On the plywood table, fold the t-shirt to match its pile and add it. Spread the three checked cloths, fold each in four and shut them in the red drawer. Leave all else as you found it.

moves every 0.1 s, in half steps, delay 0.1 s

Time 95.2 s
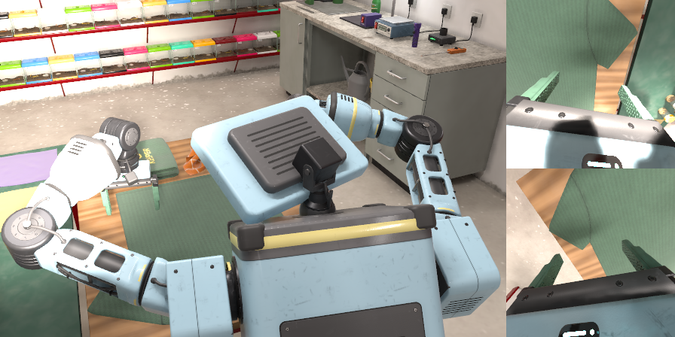C530 R525673531500600499401500484110e598631513 L419672503500600501401500484110e389640435

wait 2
B500498502
B499495504
B499492506
B499489507
B499487509
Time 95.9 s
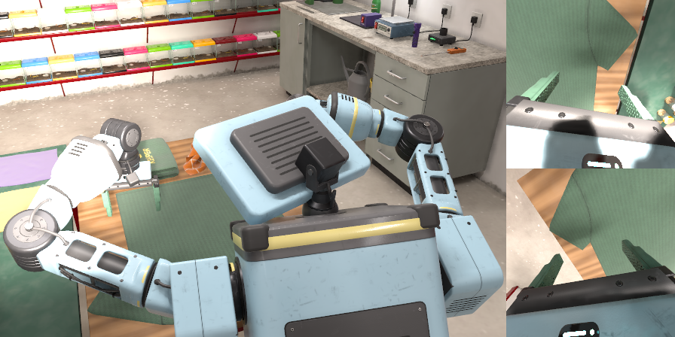C530 R525673531500600499401500483110e599631514 L420672501500600501401500483110e390640434

B498485510
B498483512
B498481514
B498478516
B497476517
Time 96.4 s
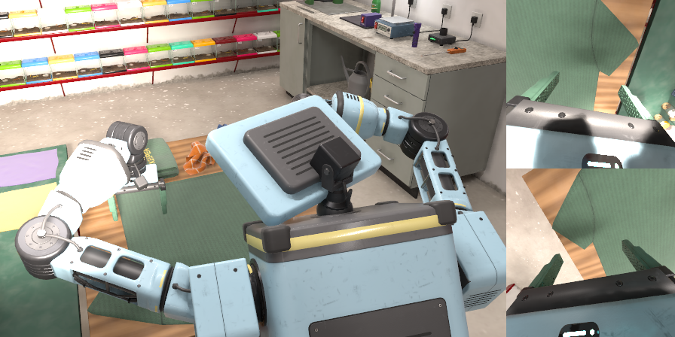C530 R529673531500600499402500478110e604631518 L425672496500600501403500478110e400640427

B497474518
B497473519
B497471521
B497469522
B497467523
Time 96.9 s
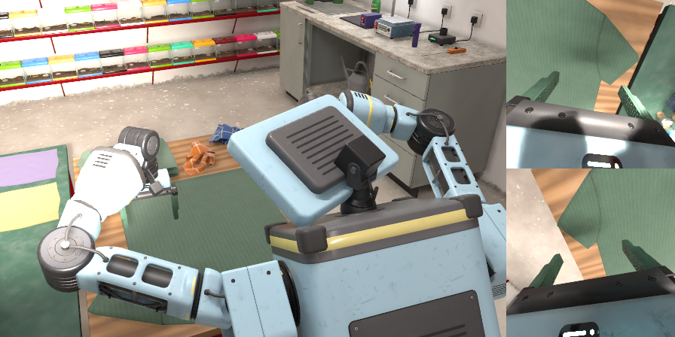C530 R535673532500600499404500471110e611631525 L434672489500600501404500470110e414640418

B496466524
B496465526
B496464526
B497462527
B497461527
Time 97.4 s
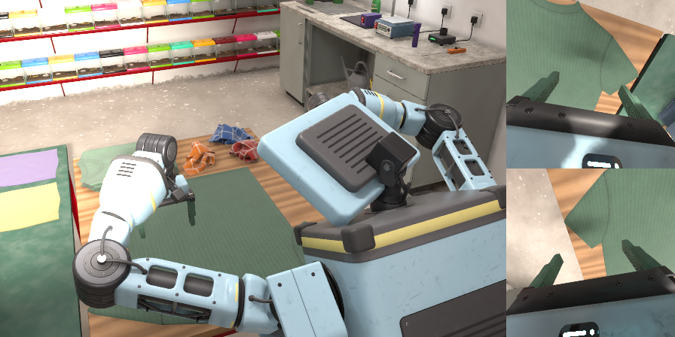C530 R542673533500600499408500461110e619631533 L446672480500600501408500461110e433640408

B496461528
B496461528
B496460528
B496460528
B496460529
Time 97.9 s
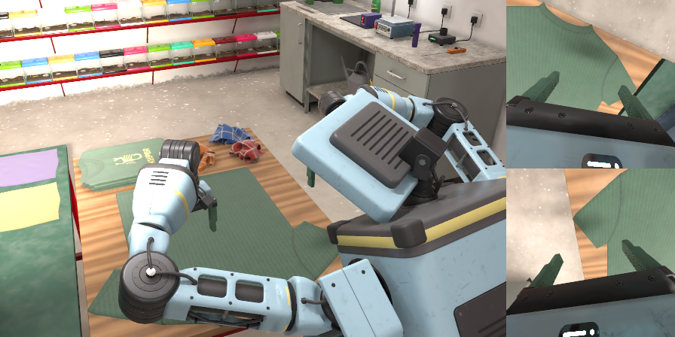C530 R551673536500600499412500452110e626631544 L461672473500600501412500452110e455640399

B496460529
B496460528
B496461528
B496462528
B496462527
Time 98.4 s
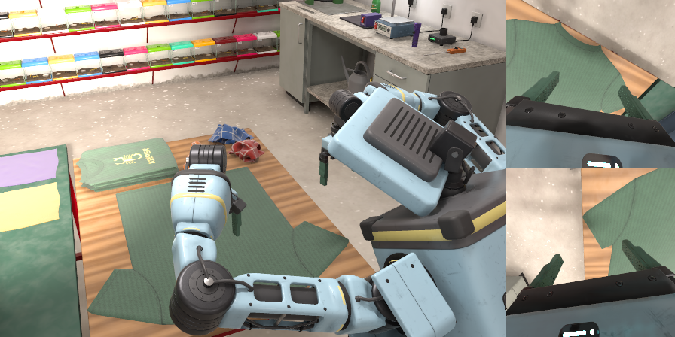C530 R558673539500600499418500443110e632631555 L475672466500600501418500442110e478640393

B497462526
B497463526
B496465525
B496467524
B497469523
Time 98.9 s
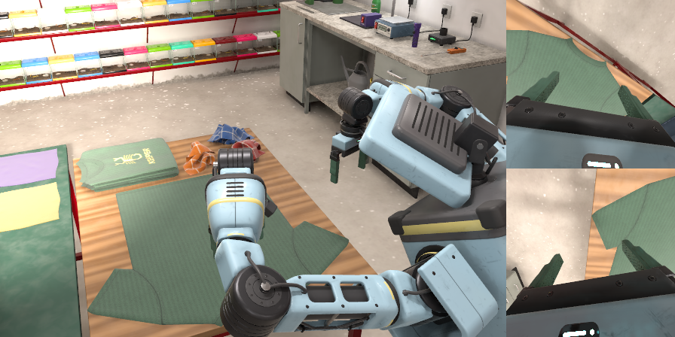C530 R565673542500600499424500435110e637631565 L490672462500600501424500435110e499640389

B497470521
B497471520
B497473519
B497475518
B498477516
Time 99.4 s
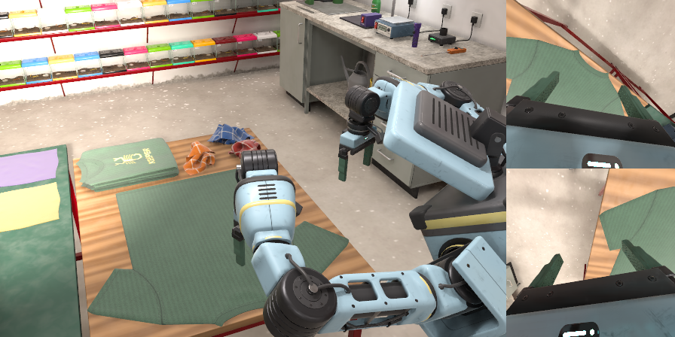C530 R570673545501600499429500429110e640631574 L501672460500600501429500429110e516640388

B498479515
B498482514
B498484512
B498486510
B499488508
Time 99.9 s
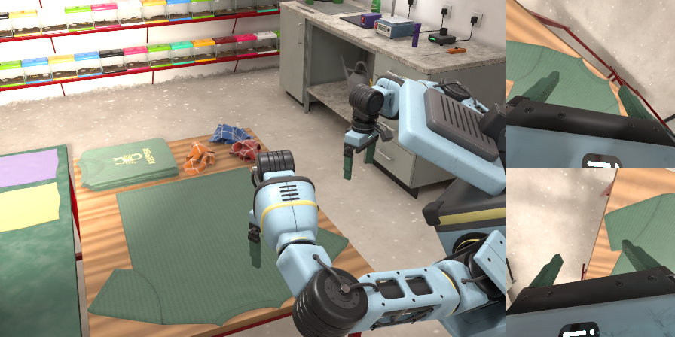C530 R573673547501600499433500426110e641631580 L508672459500600501433500426110e526640387

B499491506
B499494504
B499496503
hold
hold
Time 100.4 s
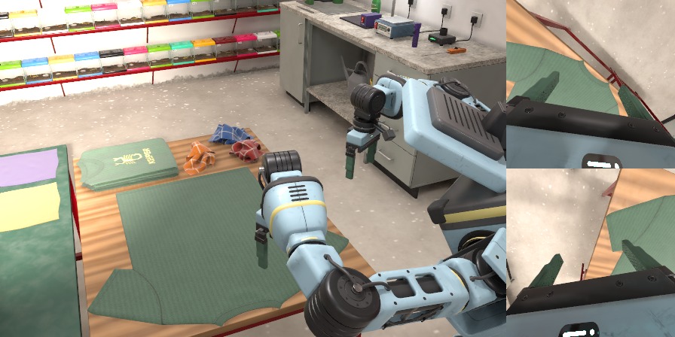C530 R574673548501600499434500425110e642631581 L510672459500600501434500425110e530640388

hold
hold
hold
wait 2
B501498502
B501496503
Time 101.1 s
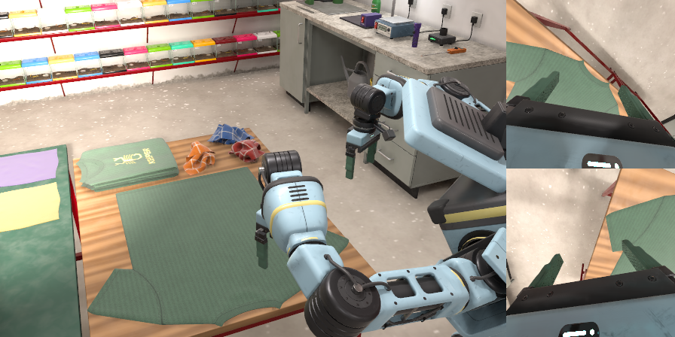C530 R573673548501600499434500425110e642631582 L510672458500600501434500425110e530640388

B502494505
B502492507
B503490509
B503488510
B504486512
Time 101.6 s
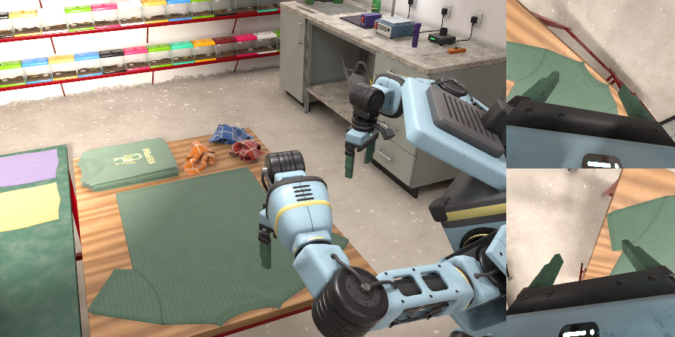C530 R573673550501600499436500423110e640631585 L512672459500600501436500423110e534640388

B505485514
B506483515
B506481516
B506479518
B507477520
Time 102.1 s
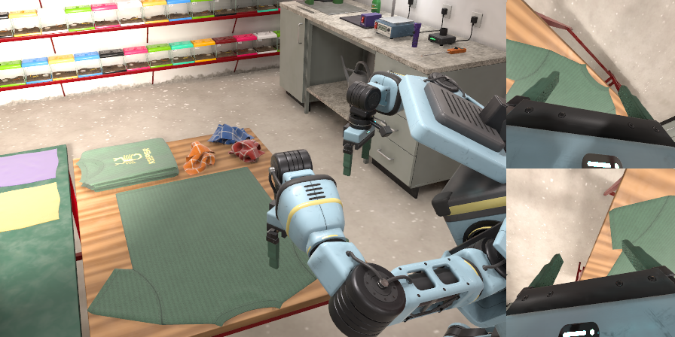C530 R572673554501600499441500419110e637631593 L516672459500600501441500419110e542640390

B507475522
B508474523
B509473524
B509472525
B509470526
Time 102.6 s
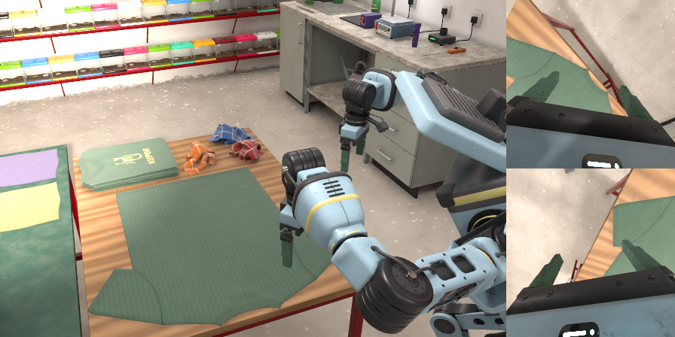C530 R569673560501600500448500414110e630631605 L522672461500600501448500414110e555640394

B510468527
B510467529
B511466530
B511465530
B512464531
